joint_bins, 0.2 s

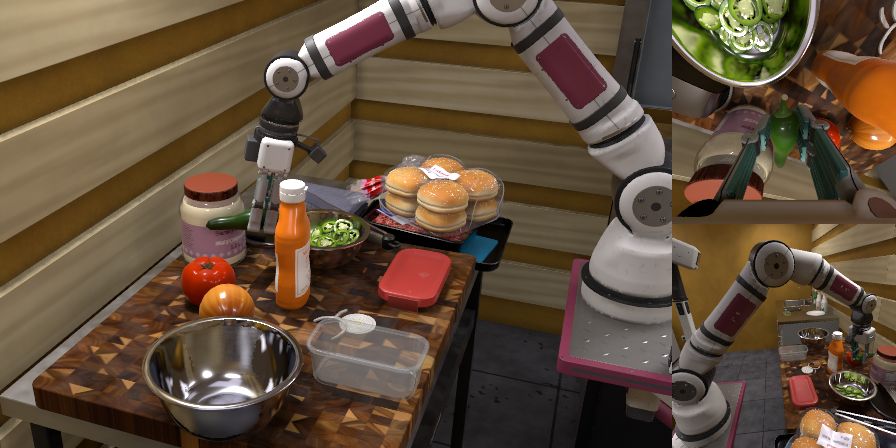R joints -4 36 12 84 -4 50 -12, 889 148 147, 16 12 -98, -48 88 3, 31. Torso joints 404. Camera 391 1213 691, 29 -85 -43, -94 -33 2

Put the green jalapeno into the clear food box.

130 117 129 119 130 148 126 43 128
